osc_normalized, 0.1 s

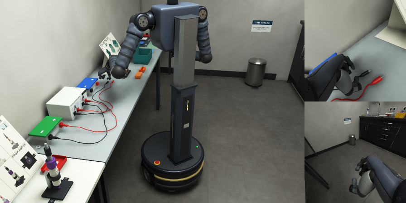R 436 -293 104, 61 -8 -79, -12 -99 1, 13, tips 17 27 106, 17 67 107, 6 43 74, -10 40 66, -22 39 59. L 425 378 41, 7 -7 -99, -70 -71 0, 13, tips 17 -27 106, 17 -67 108, 6 -44 74, -10 -41 66, -21 -40 59. Base. Camera -1361 915 885, 76 -41 -50, -48 -88 -2

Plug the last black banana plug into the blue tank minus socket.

[0.000, 0.000, 0.000, 0.000, 0.000, 0.000, 0.73, 0.000, 0.000, 0.000, 0.000, 0.000, 0.000, 0.000, 0.000, 0.000, 0.000, 0.000, 0.000, 0.000, 0.000, 0.000, 0.007, -0.009, -0.019, 0.000, 0.000, 0.000, 0.72, 0.000, 0.000, 0.000, 0.000, 0.000, 0.000, 0.000, 0.000, 0.000, 0.000, 0.000, 0.000, 0.000, 0.000, 0.000, 0.000, 0.000, 0.000]
